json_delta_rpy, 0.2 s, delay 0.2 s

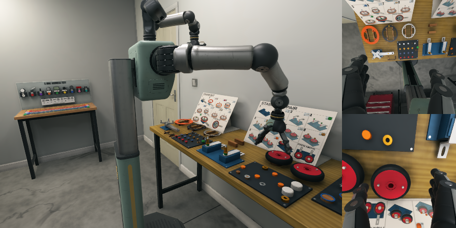R 585 -339 89, -2 4 -100, -27 96 4, 126, tips 0 -76 145, 23 74 147, 0 74 147, -23 74 147. L 431 224 529, 0 0 -100, 0 -100 0, 126, tips 0 76 145, 23 -74 147, 0 -74 147, -23 -74 147. Base. Camera -208 -980 495, 34 91 -24, 93 -36 -3

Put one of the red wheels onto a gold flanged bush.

{"right": {"position": {"x": 11.6, "y": -6.3, "z": -3.9}, "rotation": {"roll": -0.3, "pitch": 0.0, "yaw": 0.5}}}
